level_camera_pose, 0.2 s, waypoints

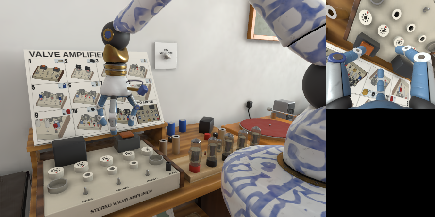R -139 201 585, -4 100 1, -83 -3 -56, 75, tips 0 -46 146, 40 22 146, -39 23 146. Base. Camera 1151, 0 25 97, 100 -1 0
R465550396496600501417497444075t500500500i500500500m500500500 B500500500

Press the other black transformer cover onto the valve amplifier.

R478552401497600501421498439076
